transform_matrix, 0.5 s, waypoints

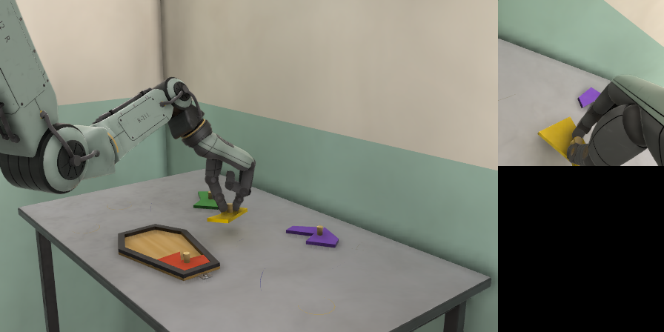R 665 29 72, 0 0 -100, 72 -70 0, 2, tips 19 39 148, 22 65 150, 8 54 76, -14 51 68. Camera -254 -688 483, 78 57 -27, 59 -81 0
matrix: 0.698 0.716 0.002 0.665 0.716 -0.698 -0.001 0.029 0.000 0.002 -1.000 0.072; gripper: 0.002; thumb: 0.019 0.039 0.148; index: 0.022 0.065 0.150; middle: 0.008 0.054 0.076; ring: -0.014 0.051 0.068

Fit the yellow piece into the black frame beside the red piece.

matrix: 0.408 0.913 0.001 0.614 0.913 -0.408 -0.003 0.037 -0.003 0.002 -1.000 0.073; gripper: 0.000; thumb: 0.020 0.048 0.146; index: 0.024 0.055 0.147; middle: 0.008 0.053 0.076
